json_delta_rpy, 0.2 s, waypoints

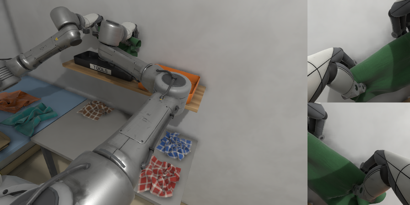R 837 66 498, 65 7 -75, 75 3 66, 2, tips 16 37 133, 25 58 135, 7 51 135, -12 54 130. L 836 217 498, 65 -7 -76, -76 7 -65, 6, tips 16 -35 134, 26 -61 136, 6 -52 136, -11 -52 132. Base. Camera 62 -352 752, 78 25 -57, 38 -91 13

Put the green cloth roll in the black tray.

{"right": {"position": {"x": 5.4, "y": -0.3, "z": -33.9}, "rotation": {"roll": 0.0, "pitch": -1.4, "yaw": 0.0}, "grip": 0.00, "thumb": {"thumb_x": 1.5, "thumb_y": 15.2, "thumb_z": -4.6}, "index": {"index_x": -1.9, "index_y": -8.5, "index_z": -3.8}, "middle": {"middle_x": -0.9, "middle_y": -5.6, "middle_z": -3.0}, "ring": {"ring_x": 0.0, "ring_y": -0.2, "ring_z": -0.1}}, "left": {"position": {"x": 5.4, "y": -0.3, "z": -34.8}, "rotation": {"roll": 0.0, "pitch": -1.5, "yaw": -0.1}, "grip": 0.00, "thumb": {"thumb_x": 1.9, "thumb_y": -18.5, "thumb_z": -6.2}, "index": {"index_x": -2.3, "index_y": 13.4, "index_z": -5.0}, "middle": {"middle_x": -0.2, "middle_y": 5.1, "middle_z": -3.4}, "ring": {"ring_x": 0.0, "ring_y": -0.5, "ring_z": -0.2}}, "base": {"forward": 0.0, "left": 0.4, "turn_left": 0.0}}
